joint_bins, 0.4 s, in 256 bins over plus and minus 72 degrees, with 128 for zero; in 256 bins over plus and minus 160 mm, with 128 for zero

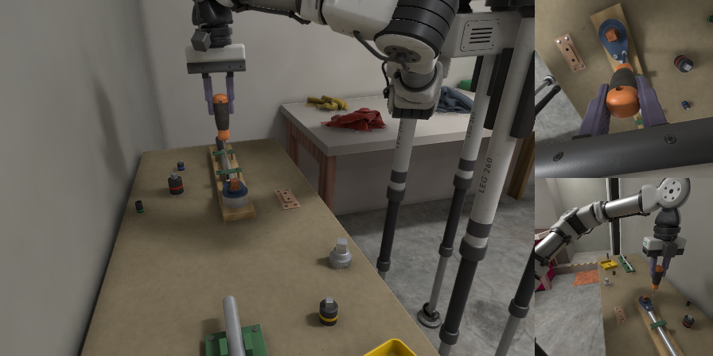R joints -54 116 75 100 62 100 -130, 698 -14 222, 0 2 -100, 98 -20 0, 29. Torso joints 584. Camera 799 677 392, -24 -87 -44, -96 29 -4

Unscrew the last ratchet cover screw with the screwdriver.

131 116 119 128 137 138 204 47 127
